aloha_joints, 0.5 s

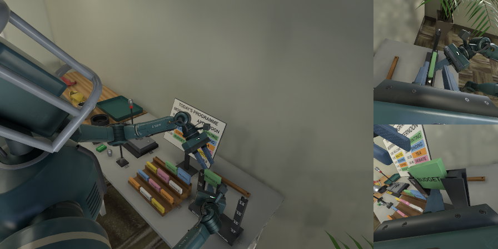R joints 18 -3 -16 84 -124 47 -43, 565 36 191, 56 78 -29, 76 -62 -20, 0. L joints 50 27 -37 87 -102 75 -37, 562 70 297, 22 -71 -67, -96 -29 0, 34. Torso joints 485. Base. Camera 135 -445 897, 44 72 -54, 87 -48 6
[0.870, 0.477, -0.651, 1.511, -1.772, 1.308, -0.647, 0.31, 0.311, -0.045, -0.283, 1.460, -2.169, 0.813, -0.746, 0.00, 0.485, 0.000, 0.000, 0.000]

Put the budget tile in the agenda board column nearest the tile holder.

[0.628, 0.746, -0.618, 1.805, -1.767, 1.292, -0.625, 0.31, 0.292, -0.068, -0.277, 1.345, -2.173, 0.753, -0.806, 0.01, 0.484, 0.000, 0.000, 0.000]
